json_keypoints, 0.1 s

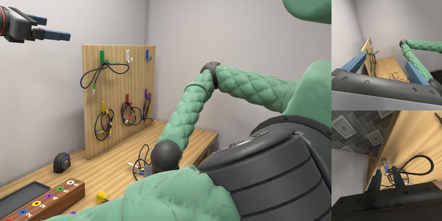R 521 -5 30, 43 -31 -85, 58 82 0, 30. L 709 245 537, 18 -98 -7, -94 -15 -31, 110. Base. Camera -21 514 522, 69 -67 -27, -69 -72 5
{"right": {"points": [469.8, 31.5, 132.1, 507.1, -25.8, 30.4, 535.9, 15.1, 30.2]}, "left": {"points": [687.6, 362.5, 545.6, 648.3, 235.0, 516.8, 770.2, 254.5, 557.5]}, "base": [0.0, 0.0, 0.000]}

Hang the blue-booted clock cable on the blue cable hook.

{"right": {"points": [469.2, 31.3, 120.3, 506.6, -25.7, 18.4, 535.3, 15.2, 18.3]}, "left": {"points": [687.1, 362.5, 545.9, 647.9, 235.1, 516.9, 769.7, 254.6, 557.8]}}
